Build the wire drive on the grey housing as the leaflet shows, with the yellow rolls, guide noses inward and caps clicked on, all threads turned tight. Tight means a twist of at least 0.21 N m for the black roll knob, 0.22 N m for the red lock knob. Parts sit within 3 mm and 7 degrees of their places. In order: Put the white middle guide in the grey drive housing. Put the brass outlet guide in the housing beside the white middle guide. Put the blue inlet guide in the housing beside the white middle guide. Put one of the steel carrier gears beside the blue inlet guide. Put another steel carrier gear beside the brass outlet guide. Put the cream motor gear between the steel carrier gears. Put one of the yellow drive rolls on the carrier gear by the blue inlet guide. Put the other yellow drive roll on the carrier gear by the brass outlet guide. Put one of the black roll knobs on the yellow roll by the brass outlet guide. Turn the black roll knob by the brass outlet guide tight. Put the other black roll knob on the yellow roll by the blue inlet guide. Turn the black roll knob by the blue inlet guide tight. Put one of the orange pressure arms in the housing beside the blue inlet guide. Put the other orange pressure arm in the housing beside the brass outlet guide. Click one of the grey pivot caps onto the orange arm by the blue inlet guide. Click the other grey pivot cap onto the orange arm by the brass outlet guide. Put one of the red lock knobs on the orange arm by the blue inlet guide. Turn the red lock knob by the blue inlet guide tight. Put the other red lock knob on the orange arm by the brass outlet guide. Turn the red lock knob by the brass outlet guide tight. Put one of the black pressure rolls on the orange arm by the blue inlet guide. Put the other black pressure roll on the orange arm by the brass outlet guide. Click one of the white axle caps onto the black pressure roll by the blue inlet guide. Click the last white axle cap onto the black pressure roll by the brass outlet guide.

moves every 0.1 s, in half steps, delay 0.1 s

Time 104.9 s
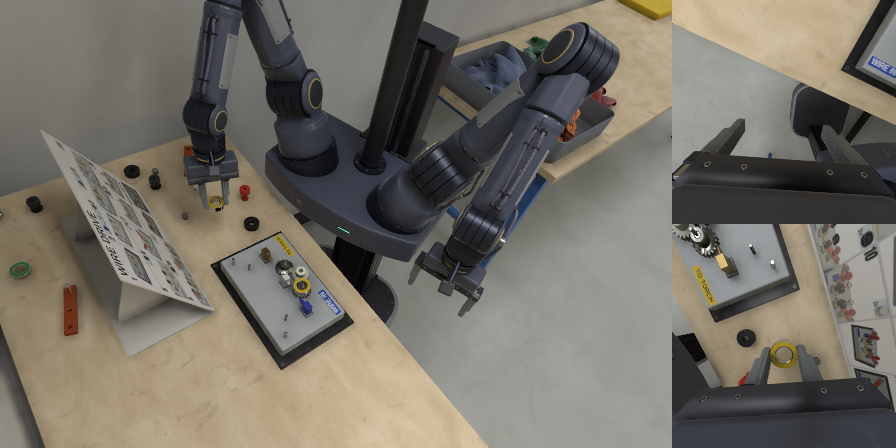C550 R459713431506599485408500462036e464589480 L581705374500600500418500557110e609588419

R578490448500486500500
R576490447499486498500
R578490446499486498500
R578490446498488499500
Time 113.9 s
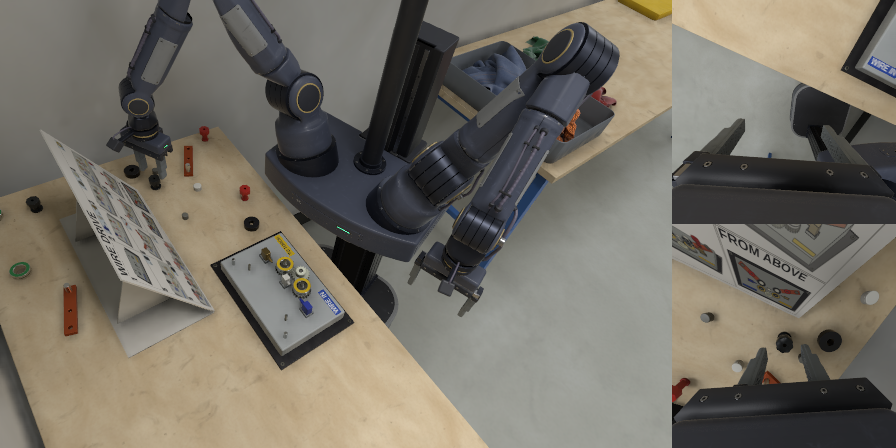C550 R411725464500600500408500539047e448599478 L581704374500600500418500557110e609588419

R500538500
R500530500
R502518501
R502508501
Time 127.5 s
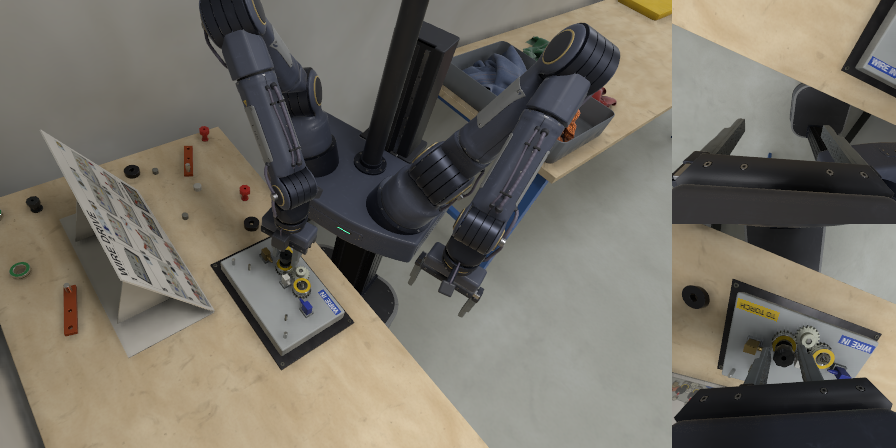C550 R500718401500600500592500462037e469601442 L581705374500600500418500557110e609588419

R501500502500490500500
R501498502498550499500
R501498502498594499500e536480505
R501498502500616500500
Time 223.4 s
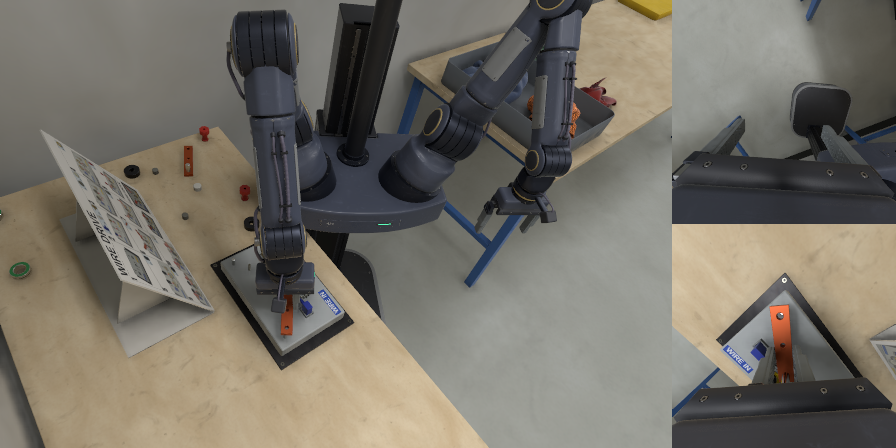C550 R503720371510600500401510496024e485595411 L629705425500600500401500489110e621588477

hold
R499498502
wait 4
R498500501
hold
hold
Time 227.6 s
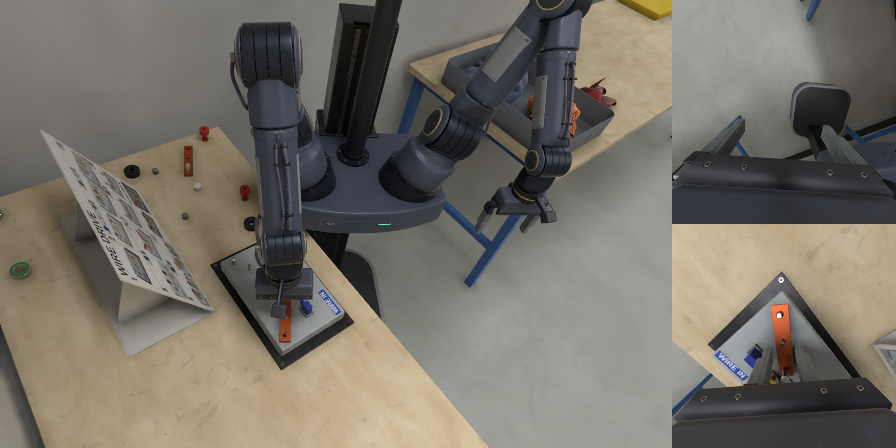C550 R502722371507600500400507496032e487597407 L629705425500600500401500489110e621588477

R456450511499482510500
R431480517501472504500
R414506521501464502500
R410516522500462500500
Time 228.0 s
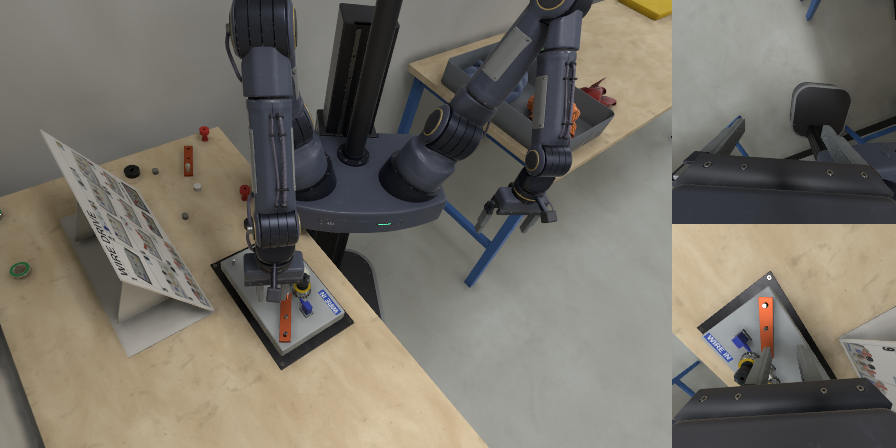C550 R492714373500600500402500481041e483591417 L629705425500600500401500489110e621588477

R421518519500466500500
R440514515500474500500
R460510512499482502500
R477504509
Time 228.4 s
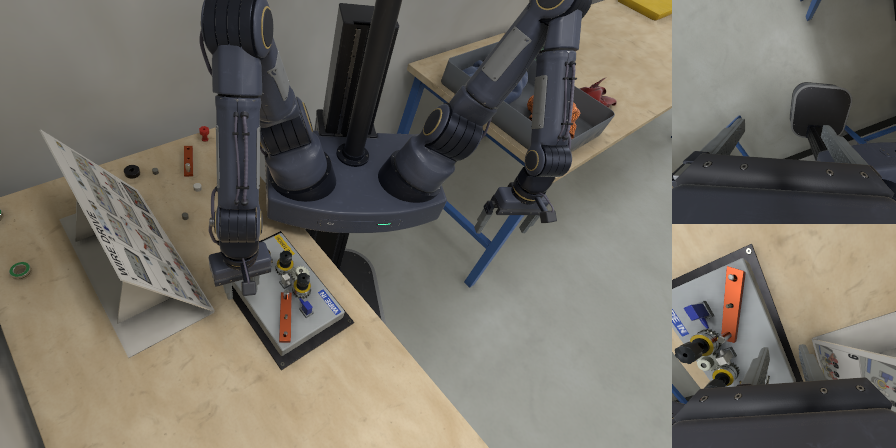C550 R478718377501600500408501460042e474593418 L629705425500600500401500489110e621588477

R491500504500496500500
hold
R500498500500500500500
hold
B500500498
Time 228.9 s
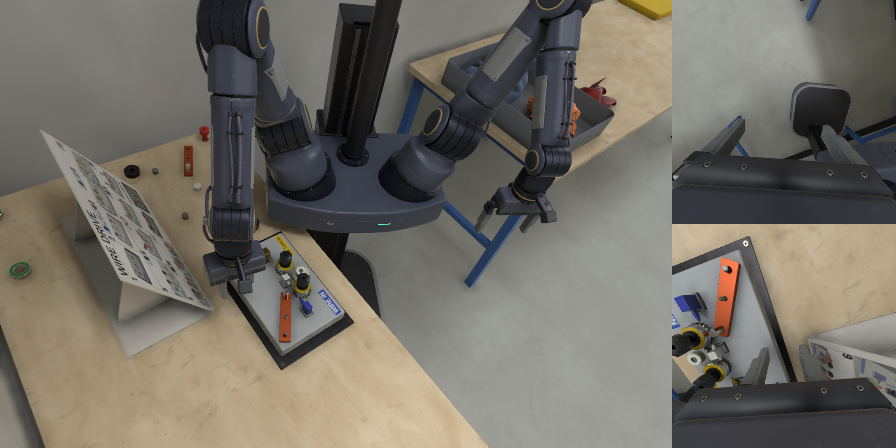C550 R476718377500600500409500458042e472593419 L629705425500600500401500489110e621588477

B500502492
B500504482
B500506470
B499508458
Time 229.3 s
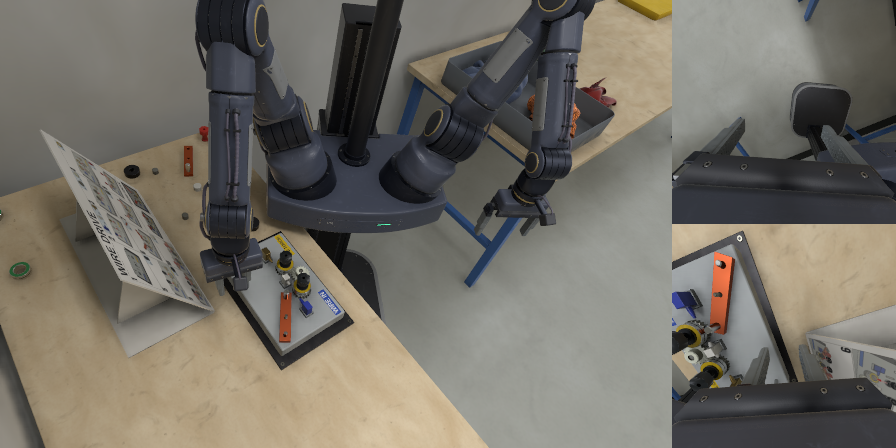C550 R473718379500600500408500461042e472593420 L628705422500600500400500492110e622588475

B499511448
B499513439
B500514430
B500515425
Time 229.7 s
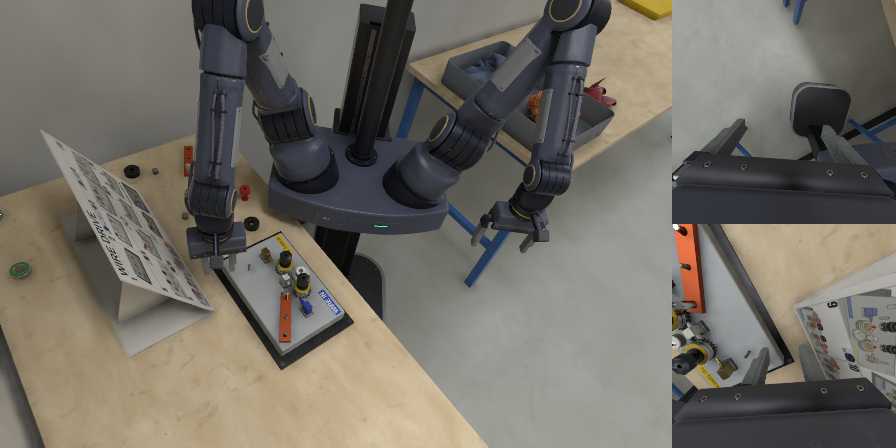C550 R464718392500600500403500476042e469593431 L624705410500600500400500508110e625588464

R499500502 B500516419
B500516419
B500516417
B499516418
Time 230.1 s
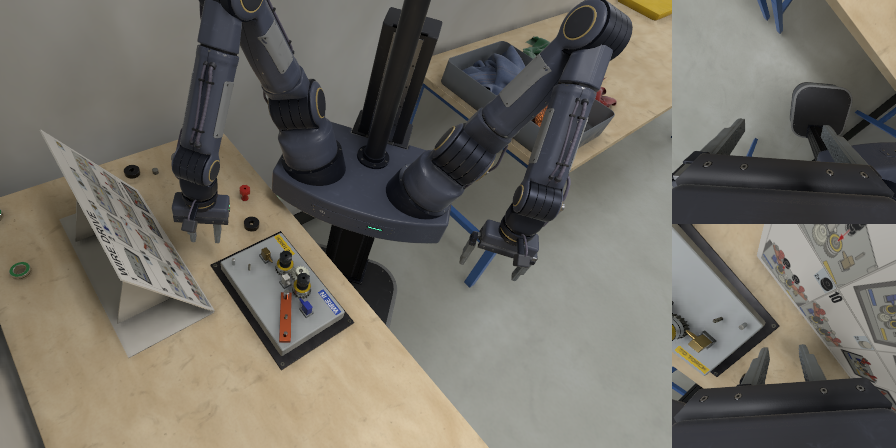C550 R453718412500600500400500499042e467593449 L613704393500600500405500530110e627588446

B499516420
B500516422
B500514430
B500513435
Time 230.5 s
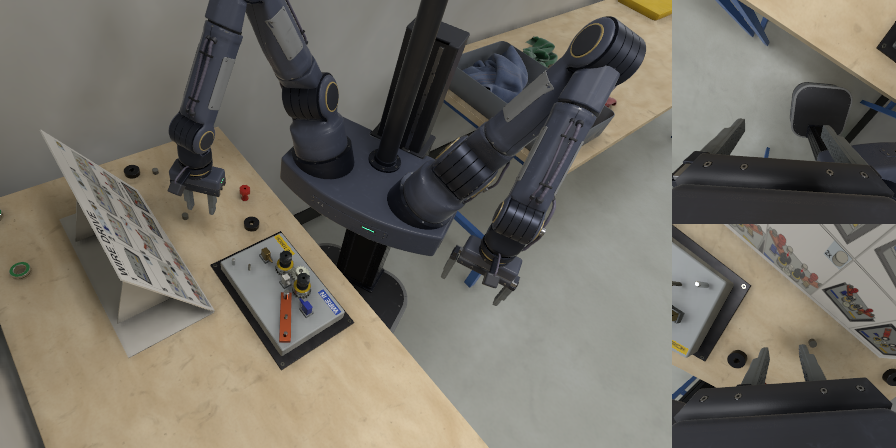C550 R448718434500600500402500521042e469593467 L599704380500600500414500551110e625588428

B499511446
B499509454
B499507465
B500505476
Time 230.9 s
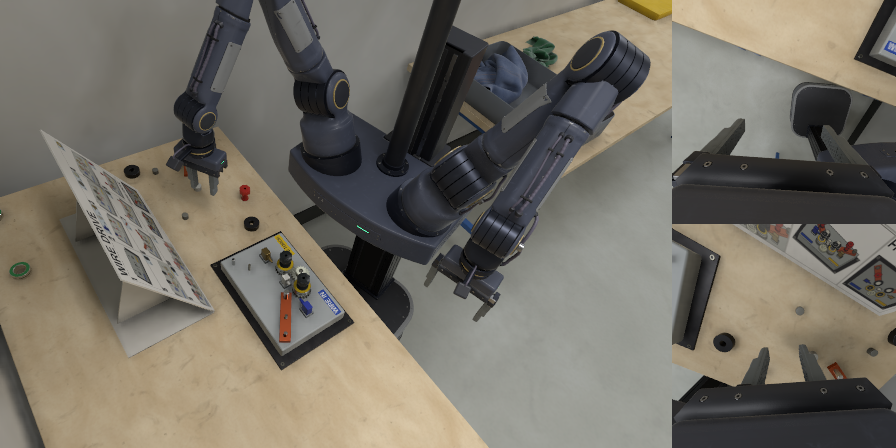C550 R447718449500600500407500536042e474593480 L588705373500600500423500563110e620588415

B500503488
hold
hold
R495498513500494500500
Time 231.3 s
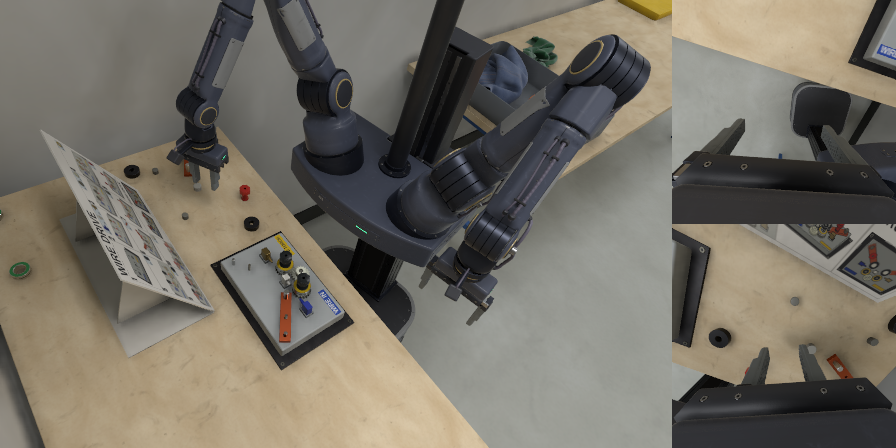C550 R447718452500600500408500539042e475593483 L586705371500600500425500566110e619588412

R484498529500486500500
R469496554500474500500
R458494576500462500500
R447494594500452500500
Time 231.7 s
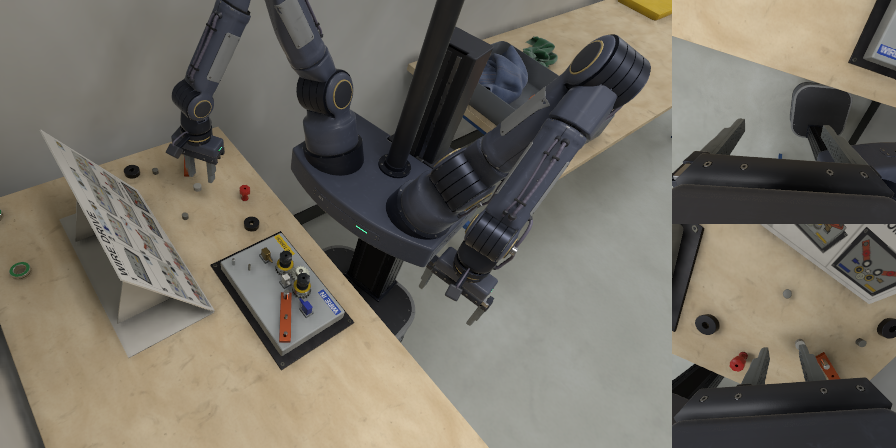C550 R443717460500600500403501526042e474593487 L586705371500600500425500566110e619588412

R443494601500448500500
R444494597500450500500
R454500583500456500500
R466518559499468502500
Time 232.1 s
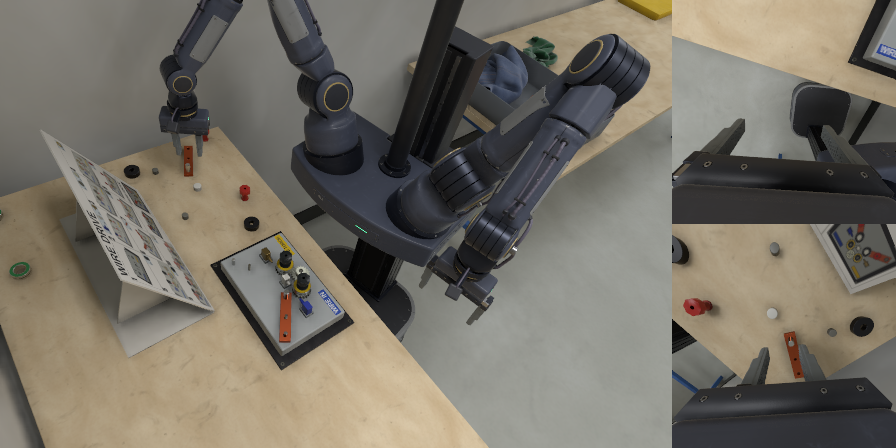C550 R431717479501600500400501491042e472594497 L586704371500600500425500566110e619588412

R480536538499480502500
R491536518502490501500
R496526507
R500512500
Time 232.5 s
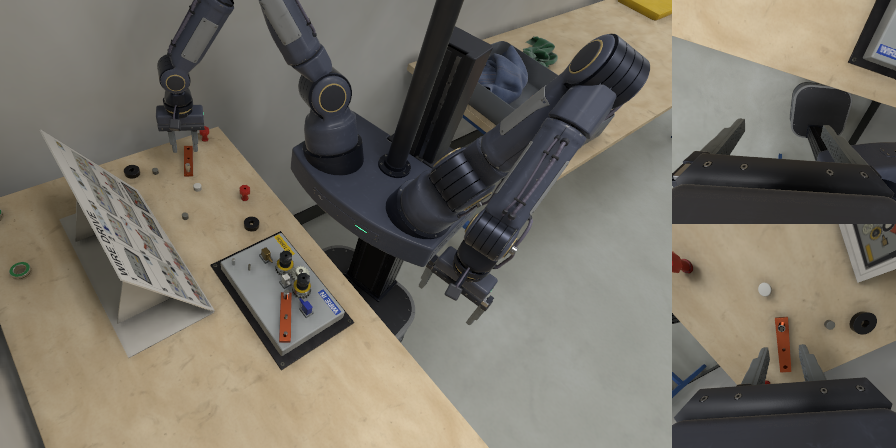C550 R427723486501600500402501478042e467598499 L586704371500600500425500566110e619588412

hold
hold
hold
hold
R502508507
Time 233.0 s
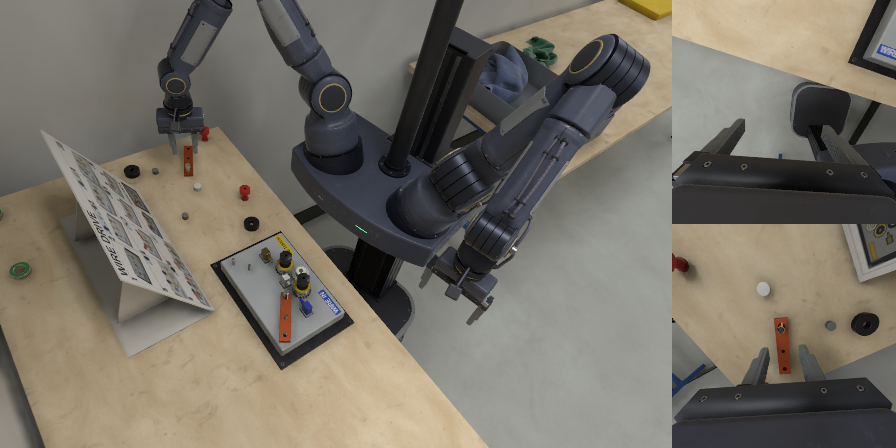C550 R427724486501600500402501478042e466598499 L586704371500600500425500566110e619588412

R503518513499502502500
R504532516
R503538513498502501500
R502542507
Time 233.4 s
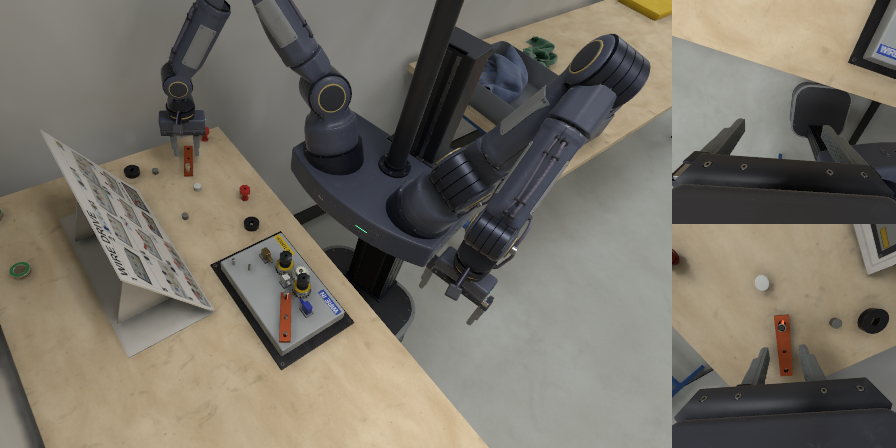C550 R428729488500600500402500479042e463600499 L586704371500600500425500566110e619588412

R501538502
R502530501
R501520502
hold
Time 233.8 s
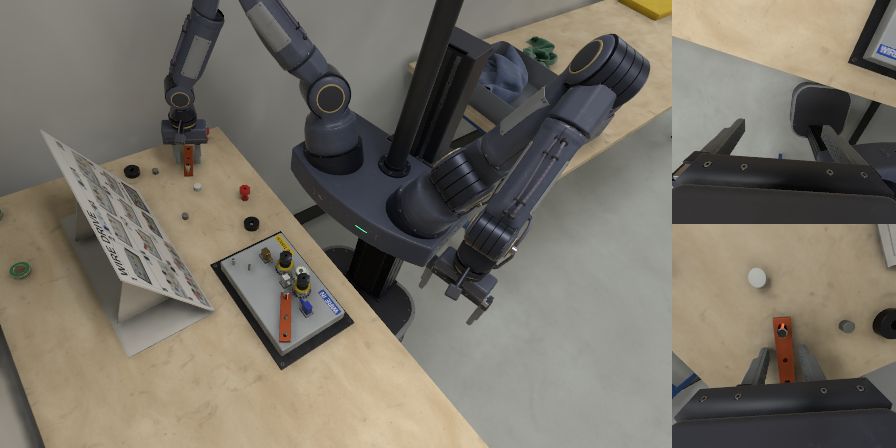C550 R428736488500600499402500480042e458605498 L586704371500600500425500566110e619588412

R502502501
hold
R502500501500500500460
R500500500500500500460
R500498500500500500460
R502498501
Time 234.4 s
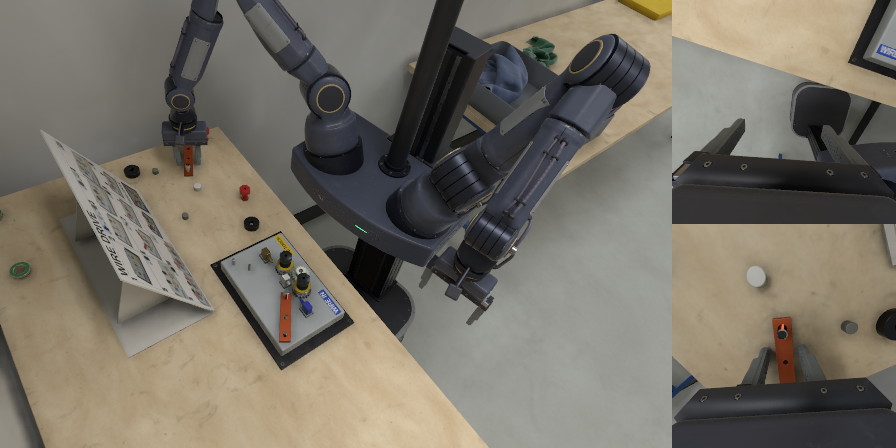C550 R428737489500600499402500480042e457606497 L586704371500600500425500566110e619588412

R501498502500500500460
hold
hold
hold
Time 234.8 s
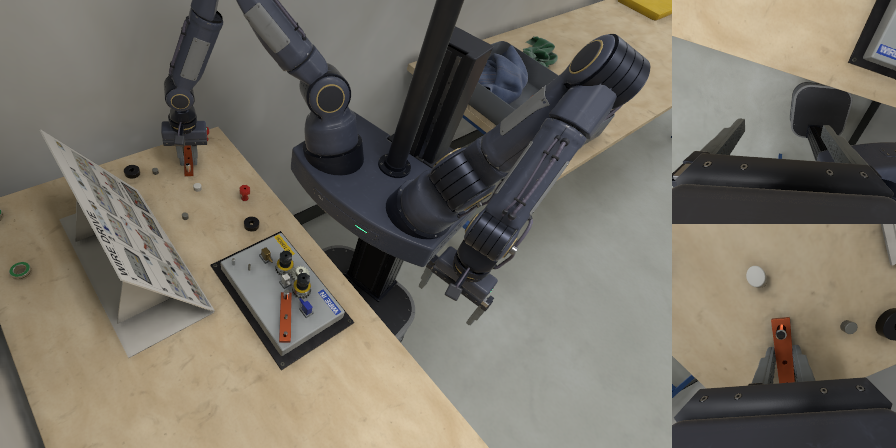C550 R428737489500600499402500480023e457606498 L586704371500600500425500566110e619588412

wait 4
R502482501
R505462497
R515438481500494500500
R527426460500486500500
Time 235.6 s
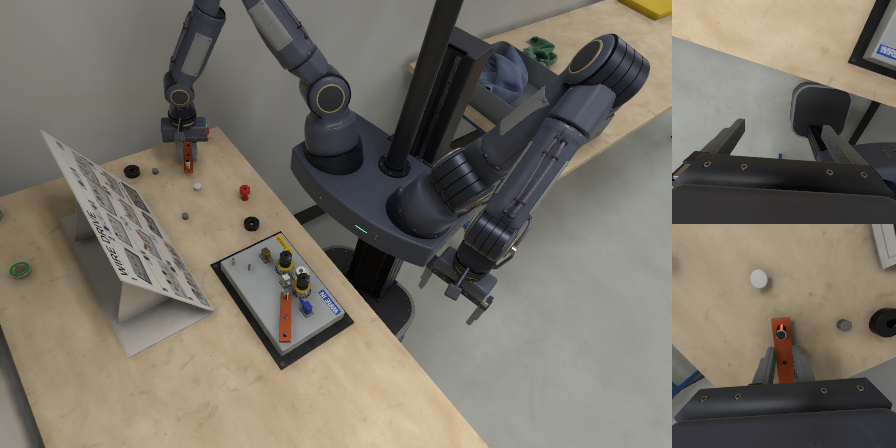C550 R428732488500600499402500480023e459604498 L586704371500600500425500566110e619588412

R546438427500476500500
R563456401500466500500
R573470387500462500500
R573472385500462500500
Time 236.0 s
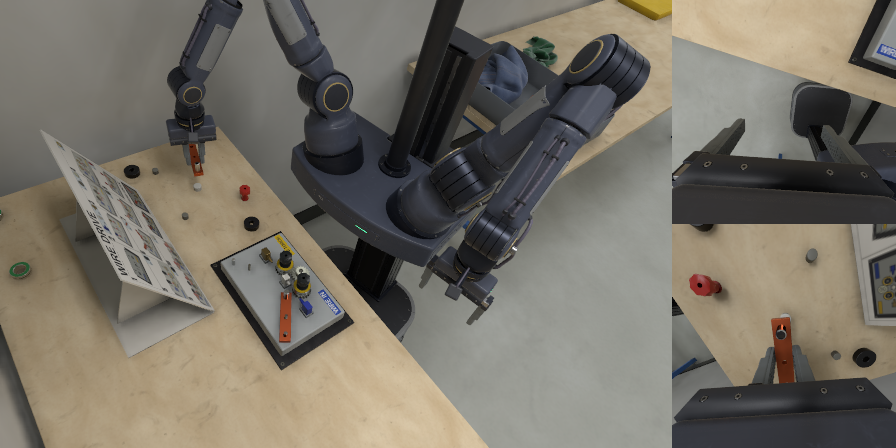C550 R438721472500600500408500461023e470595496 L586704371500600500425500566110e619588412

R573472387500462500500
R575472387500462500500
R572474389500462500500
R574474383500462500500e515498444
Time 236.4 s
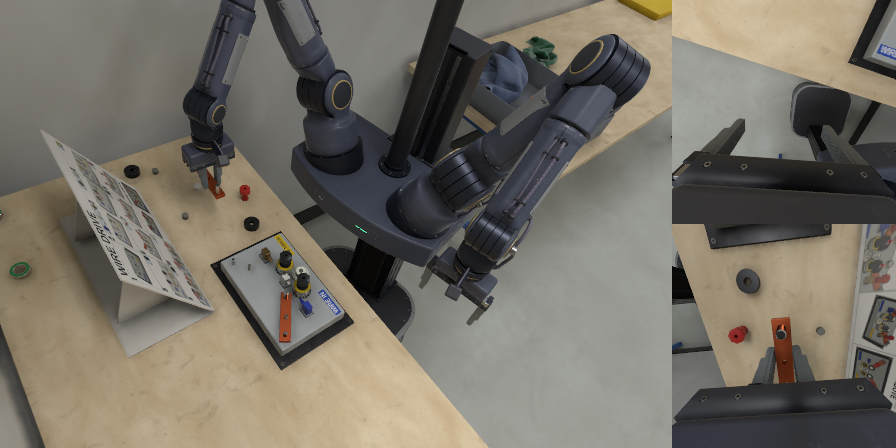C550 R453715448499600500422500438023e474593489 L586705371500600500425500566110e619588412

R574472383498462499500e515500442
R573472387499462498500
R573472387501462498500
R572474389500462500500
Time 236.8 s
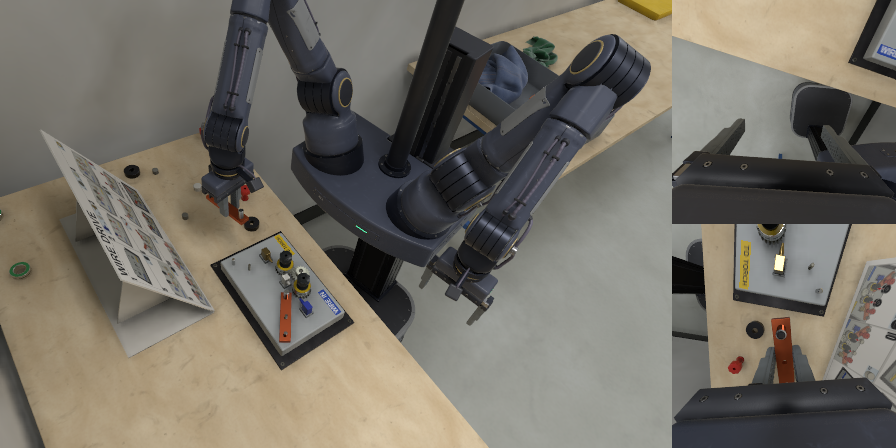C550 R467710424500600500441500419023e477593477 L586705371500600500425500566110e619588412

R572474391498462499500
R565482403498466499500
R552504420498472499500
R538532440498480499500
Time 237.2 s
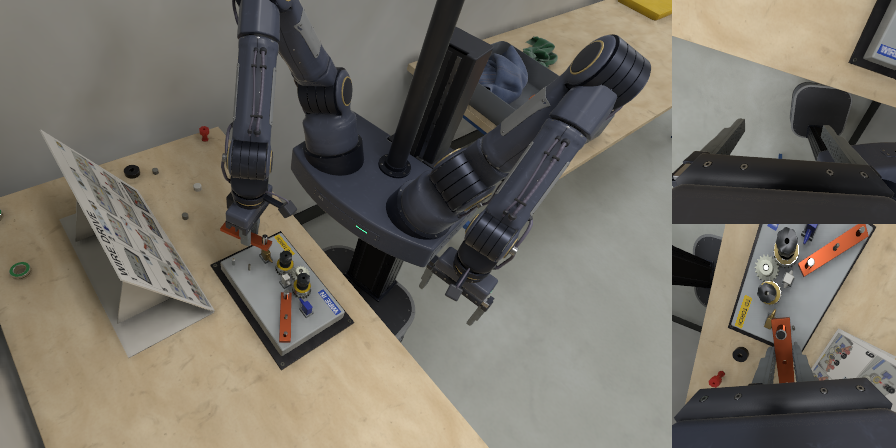C550 R481706402500600500464500407023e479596463 L586705371500600500425500566110e619588412

R521556468500490500500
R509564488
R502552501498498499500
R499534504
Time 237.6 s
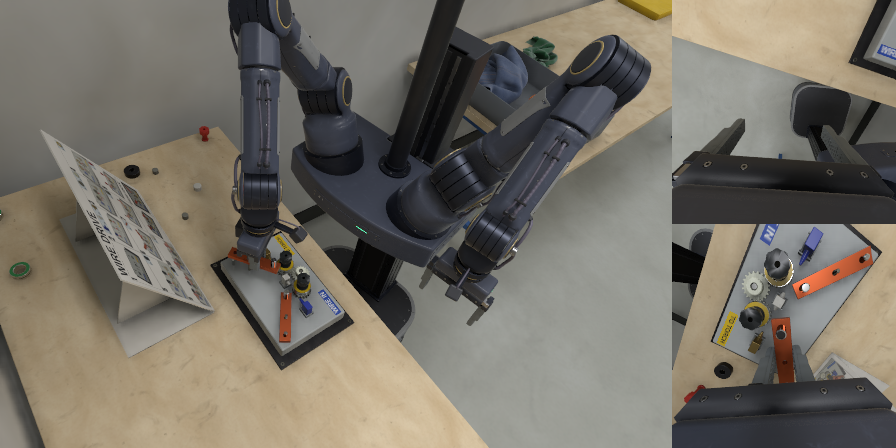C550 R485717395500600501471501404023e479602451 L586705371500600500425500566110e619588412

R499516504
hold
hold
hold
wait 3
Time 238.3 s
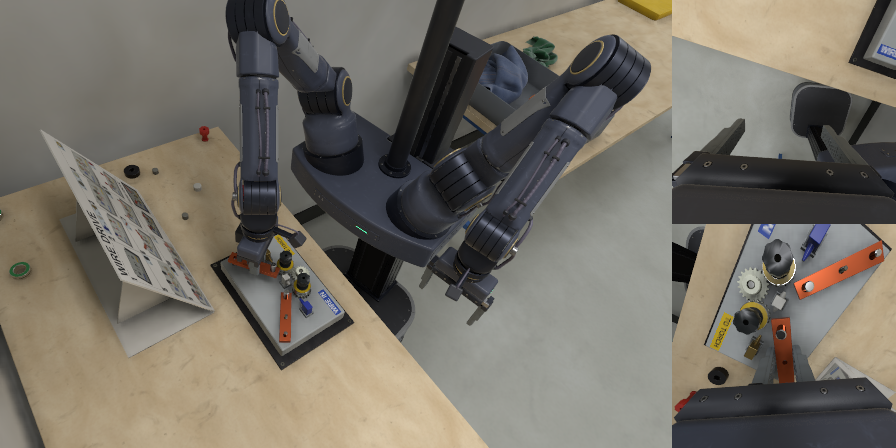C550 R485721395500600500471500404023e479604449 L586705371500600500425500566110e619588412

hold
R496498507499502502500
R491496510
R491496512500502500500
R494498509500502500500
R497498505500502500500
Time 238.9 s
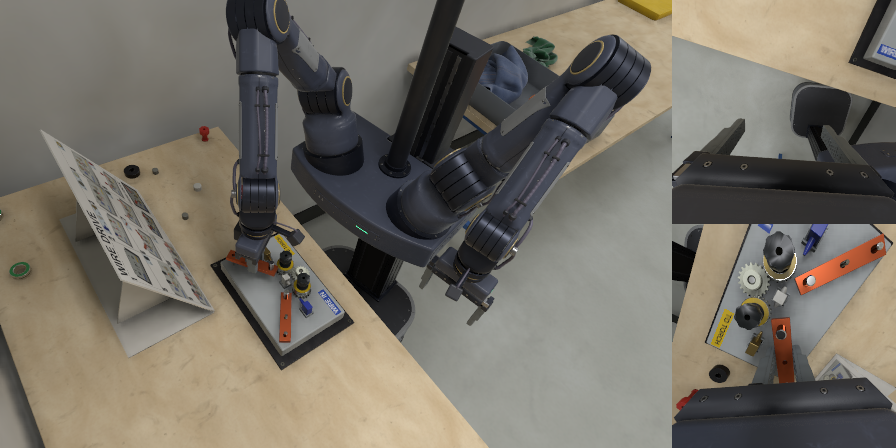C550 R484720397499600500470500405023e478604450 L586705371500600500425500566110e619588412

R499498504
hold
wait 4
R499500502
R499504502
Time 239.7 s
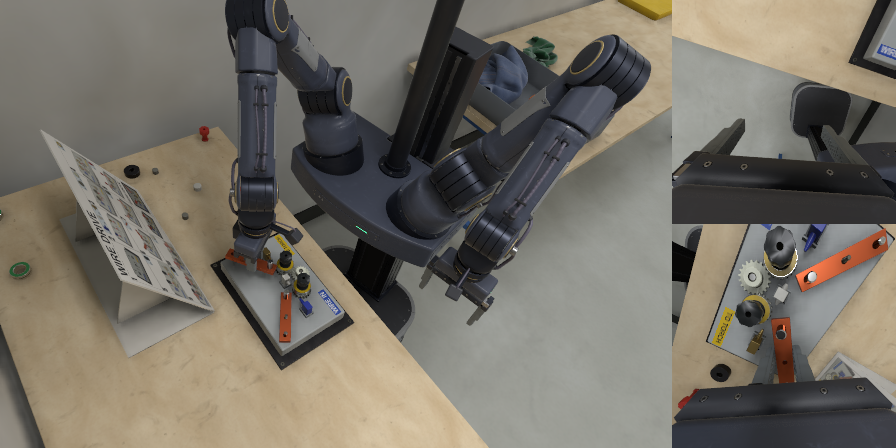C550 R483720397499600500469500405023e478604450 L586705371500600500425500566110e619588412

R500508500
R502510501
R501510502
R501510502
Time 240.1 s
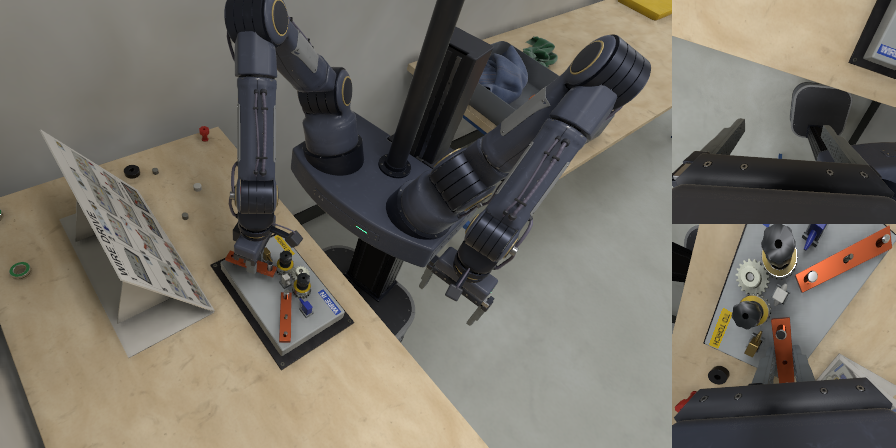C550 R483722397499600500469500405023e478605449 L586705371500600500425500566110e619588412

R499510502
R499510502
R499510502
R499510502
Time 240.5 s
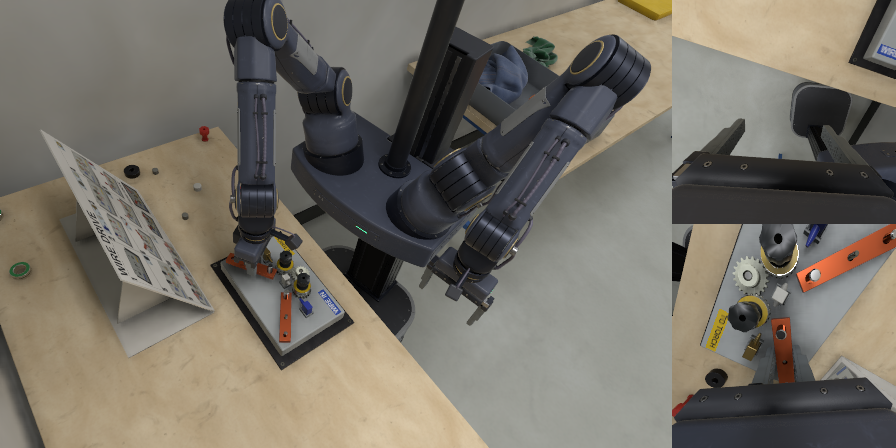C550 R483725397499600500469500405023e478606447 L586705371500600500425500566110e619588412

R499510502
R499508502
R501508502
R501508502
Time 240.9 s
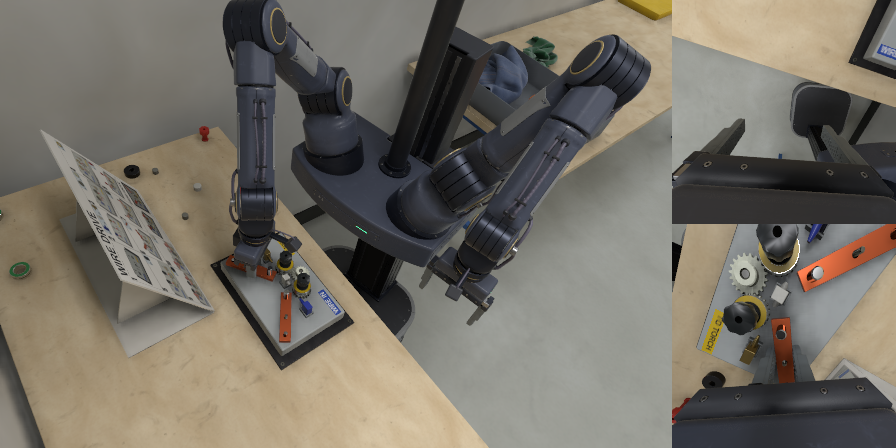C550 R483727397499600500469500405023e478607446 L586705371500600500425500566110e619588412

R501506502
R499502502
hold
hold
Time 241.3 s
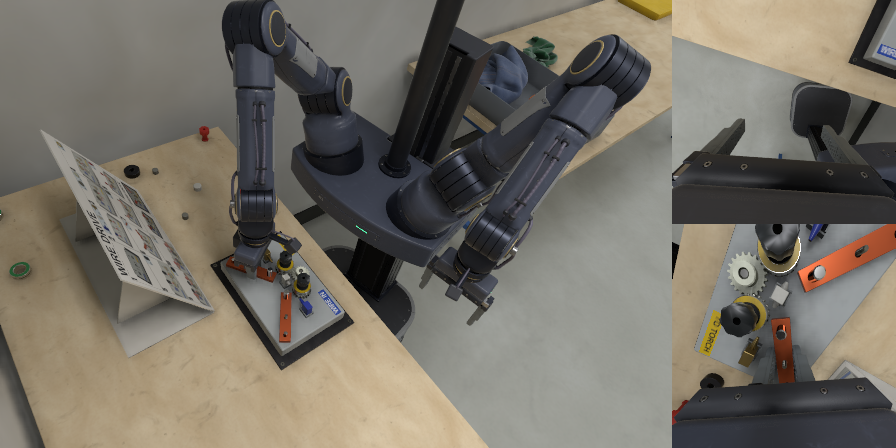C550 R483728397500600500469500405023e477608445 L586705371500600500425500566110e619588412

R499500502500500500510
R499500502500500500508
hold
hold
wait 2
